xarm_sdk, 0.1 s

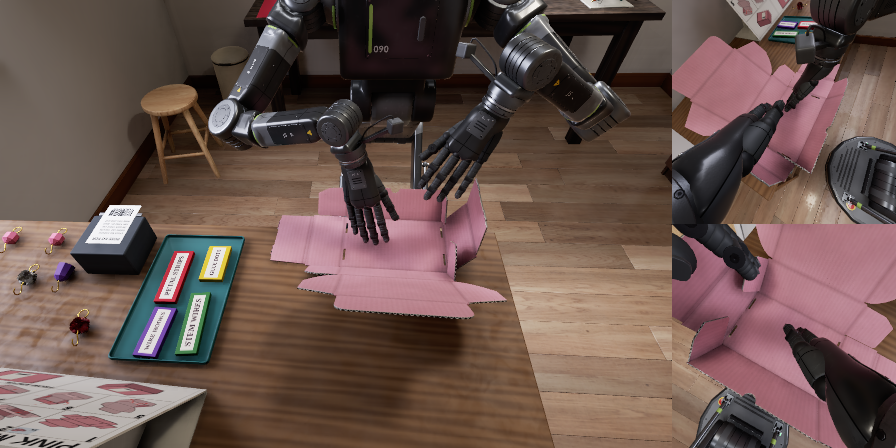R 374 -34 843, -48 34 -81, 87 8 -49, 25, tips 55 104 74, 27 143 97, -2 144 112, -22 138 105, -40 121 88. L 375 105 960, -39 -4 -92, -73 62 28, 29, tips 55 -104 75, 27 -143 97, 4 -153 102, -17 -142 101, -40 -122 86. Base. Camera 1008 -70 1454, -67 -8 -74, -7 100 -4
right.set_servo_cartesian([374.5, -33.6, 843.2, -148.9, -19.5, 83.8])
right.set_gripper_position(219)
right.move_thumb(55.3, 103.9, 74.4)
right.move_index(26.7, 143.5, 97.0)
right.move_middle(-2.1, 143.8, 112.0)
right.move_ring(-22.4, 137.7, 104.6)
right.move_little(-39.7, 121.2, 87.6)
left.set_servo_cartesian([375.2, 105.1, 959.6, 162.9, -15.4, -125.5])
left.set_gripper_position(261)
left.move_thumb(55.3, -103.7, 74.5)
left.move_index(26.7, -143.1, 96.7)
left.move_middle(4.3, -153.1, 102.2)
left.move_ring(-17.4, -141.9, 101.4)
left.move_little(-39.8, -122.4, 85.6)
base.move(0.0, 0.0, 0.0)

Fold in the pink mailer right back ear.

right.set_servo_cartesian([376.9, -42.8, 845.5, -149.0, -19.5, 85.9])
right.set_gripper_position(239)
right.move_thumb(55.5, 103.9, 74.4)
right.move_index(26.7, 143.5, 97.1)
right.move_middle(3.4, 149.2, 106.5)
right.move_ring(-18.2, 143.9, 98.4)
right.move_little(-39.8, 122.9, 84.3)
left.set_servo_cartesian([365.8, 69.0, 958.9, 154.8, -17.6, -108.2])
left.move_index(26.8, -143.7, 96.5)
left.move_middle(4.4, -152.9, 102.4)
left.move_ring(-17.2, -144.7, 97.6)
left.move_little(-39.9, -122.9, 85.1)
base.move(0.0, -0.1, 0.0)
